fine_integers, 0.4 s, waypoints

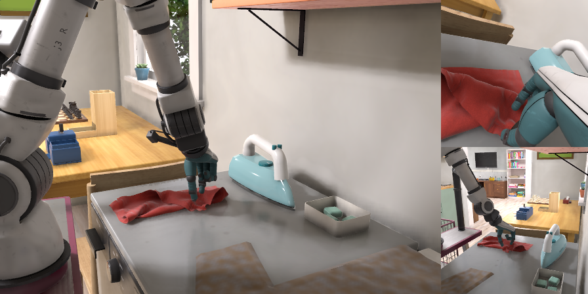R 665 72 899, 0 0 -100, 64 77 0, 20, tips 15 22 124, 16 71 125, 6 43 72, -10 40 65. Camera 358 -849 1288, 35 89 -27, 93 -37 1
66479,7191,89873,10747,29519,-81,2013,1539,2215,12402,1554,7114,12520,618,4342,7248,-1007,4038,6457

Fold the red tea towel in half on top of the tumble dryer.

67219,7926,88702,8672,29447,2820,1999,1527,2193,12399,1531,7162,12520,628,4330,7306,-1006,4032,6484
